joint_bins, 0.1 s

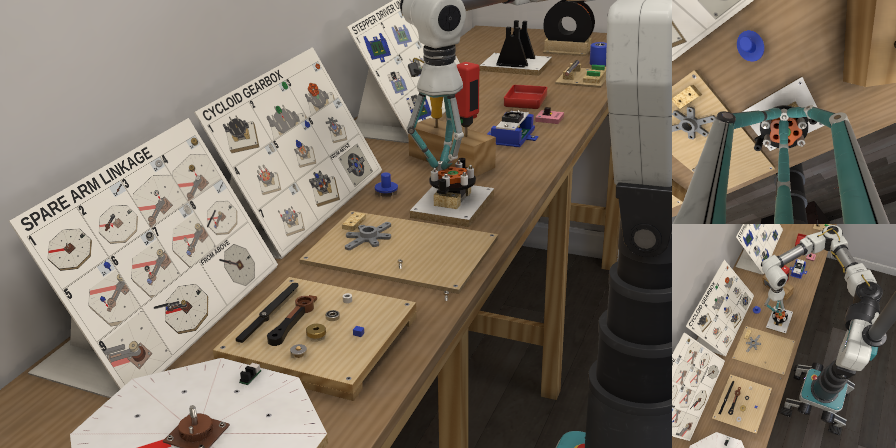R joints 84 58 -87 113 -96 88 23, 443 -203 75, 0 0 -100, -85 -53 0, 9, tips 0 -11 199, 10 6 199, -9 5 200. Torso joints 340. Camera -207 1316 770, 46 -77 -44, -87 -48 -6

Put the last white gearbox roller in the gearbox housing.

128 128 128 128 128 128 128 17 128 128 128 128 128 128 128 128 128 128
